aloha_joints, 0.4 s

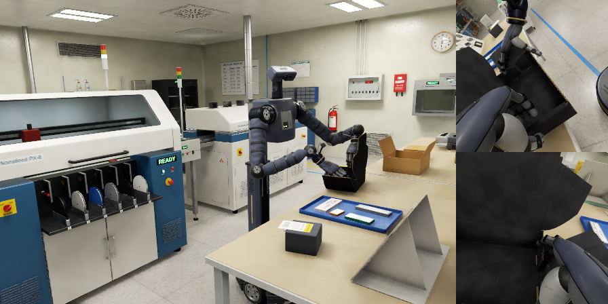R joints 9 21 -27 118 13 -69 52, 497 -83 905, 10 43 -90, 99 -13 5, 96, tips 15 -29 113, 22 122 114, 3 123 115, -13 123 111, -29 119 90. L joints 36 34 -34 103 72 -87 -41, 484 140 946, -1 7 -100, -13 99 7, 30, tips 15 -24 124, 21 -69 125, 4 -69 125, -12 -69 122, -28 -72 109. Torso joints 762. Base. Camera 1245 -1836 1428, -65 73 -19, 75 66 -3
[0.627, 0.600, -0.598, 1.790, 1.257, -1.514, -0.708, 0.31, 0.015, -0.024, 0.124, 0.021, -0.069, 0.125, 0.004, -0.069, 0.125, -0.012, -0.069, 0.122, -0.028, -0.072, 0.109, 0.153, 0.364, -0.476, 2.063, 0.227, -1.206, 0.906, 1.00, 0.015, -0.029, 0.113, 0.022, 0.122, 0.114, 0.003, 0.123, 0.115, -0.013, 0.123, 0.111, -0.029, 0.119, 0.090, 0.762, 0.000, 0.000, 0.000]

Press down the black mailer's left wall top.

[0.631, 0.621, -0.616, 1.787, 1.237, -1.535, -0.711, 0.31, 0.015, -0.024, 0.124, 0.020, -0.069, 0.126, 0.004, -0.069, 0.125, -0.012, -0.070, 0.121, -0.028, -0.072, 0.109, 0.153, 0.364, -0.476, 2.060, 0.229, -1.205, 0.905, 1.00, 0.015, -0.029, 0.113, 0.019, 0.123, 0.114, 0.007, 0.119, 0.116, -0.012, 0.123, 0.111, -0.028, 0.119, 0.090, 0.762, 0.000, 0.000, 0.000]
